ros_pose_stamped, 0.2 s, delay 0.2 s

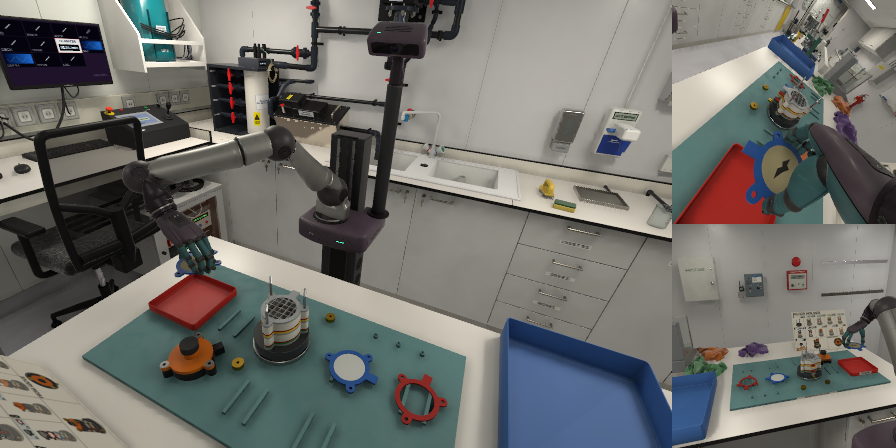R 607 -120 162, 0 2 -100, 1 100 2, 84, tips 14 -1 125, 21 98 126, 4 98 125, -13 93 121, -27 92 108. Base. Camera 1087 473 661, -81 -35 -47, -43 90 6
pose: {position: {x: 0.6072, y: -0.1203, z: 0.1622}, orientation: {x: -0.007, y: -1.000, z: -0.009, w: 0.001}}
gripper: {position: 0.0845}
thumb: {thumb_x: 0.0144, thumb_y: -0.0013, thumb_z: 0.1250}
index: {index_x: 0.0210, index_y: 0.0981, index_z: 0.1259}
middle: {middle_x: 0.0039, middle_y: 0.0984, middle_z: 0.1251}
ring: {ring_x: -0.0127, ring_y: 0.0933, ring_z: 0.1214}
little: {little_x: -0.0272, little_y: 0.0920, little_z: 0.1082}
base: {forward: 0.0000, left: 0.0000, turn_left: 0.000}

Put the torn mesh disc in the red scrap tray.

pose: {position: {x: 0.6063, y: -0.1406, z: 0.0709}, orientation: {x: -0.007, y: -1.000, z: -0.007, w: 0.001}}
gripper: {position: 0.0698}
thumb: {thumb_x: 0.0158, thumb_y: 0.0272, thumb_z: 0.1250}
index: {index_x: 0.0201, index_y: 0.0828, index_z: 0.1278}
middle: {middle_x: 0.0039, middle_y: 0.0867, middle_z: 0.1251}
ring: {ring_x: -0.0125, ring_y: 0.0903, ring_z: 0.1215}
little: {little_x: -0.0279, little_y: 0.0944, little_z: 0.1069}
base: {forward: 0.0000, left: -0.0001, turn_left: 0.000}
